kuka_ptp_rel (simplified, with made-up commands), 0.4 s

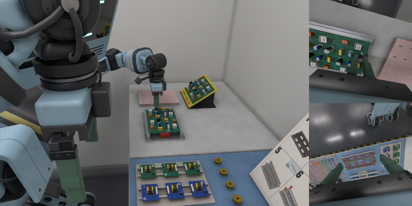R joints 47 128 29 102 141 -114 30, 317 -385 347, 0 0 -100, 0 100 0, 110. L joints 134 59 -85 111 -83 99 -127, 494 297 65, 1 0 -100, 0 100 0, 15. Torso joints 254. Base. Camera 392 -643 570, 9 88 -47, 100 -10 1

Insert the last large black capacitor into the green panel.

L: PTP_REL {A1 -0.43, A2 0.10, A3 -0.11, A4 0.30, A5 -0.35, A6 -0.39, A7 0.13}
L: GRIP(7.8)
